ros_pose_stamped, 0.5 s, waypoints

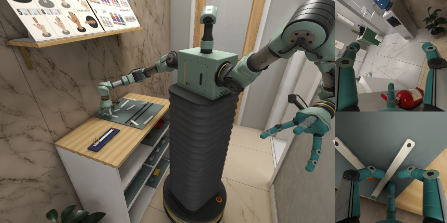R 405 -610 9, 1 0 -100, 88 47 1, 31, tips 0 -24 132, 21 12 133, -20 12 133. L 250 522 392, 90 -12 -41, -26 -92 -30, 142, tips 0 82 147, 71 -41 147, -71 -41 147. Base. Camera 761 600 732, -53 -68 -51, -78 63 -1
right_pose: {position: {x: 0.4054, y: -0.6098, z: 0.0090}, orientation: {x: 0.515, y: 0.857, z: 0.001, w: 0.003}}
right_gripper: {position: 0.0311}
right_thumb: {thumb_x: 0.0000, thumb_y: -0.0236, thumb_z: 0.1323}
right_index: {index_x: 0.0205, index_y: 0.0120, index_z: 0.1328}
right_middle: {middle_x: -0.0200, middle_y: 0.0119, middle_z: 0.1326}
left_pose: {position: {x: 0.2497, y: 0.5225, z: 0.3923}, orientation: {x: -0.817, y: 0.196, z: -0.540, w: 0.053}}
left_gripper: {position: 0.1421}
left_thumb: {thumb_x: 0.0000, thumb_y: 0.0820, thumb_z: 0.1466}
left_index: {index_x: 0.0711, index_y: -0.0410, index_z: 0.1465}
left_middle: {middle_x: -0.0711, middle_y: -0.0410, middle_z: 0.1465}
base: {forward: 0.0000, left: 0.0000, turn_left: 0.000}

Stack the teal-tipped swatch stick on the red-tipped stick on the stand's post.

right_pose: {position: {x: 0.4049, y: -0.6099, z: 0.0061}, orientation: {x: 0.514, y: 0.858, z: 0.001, w: 0.004}}
right_gripper: {position: 0.0205}
right_thumb: {thumb_x: 0.0000, thumb_y: -0.0175, thumb_z: 0.1323}
right_index: {index_x: 0.0163, index_y: 0.0091, index_z: 0.1324}
right_middle: {middle_x: -0.0161, middle_y: 0.0089, middle_z: 0.1325}
left_pose: {position: {x: 0.2496, y: 0.5229, z: 0.3922}, orientation: {x: -0.817, y: 0.196, z: -0.540, w: 0.053}}
base: {forward: 0.0002, left: 0.0001, turn_left: 0.000}
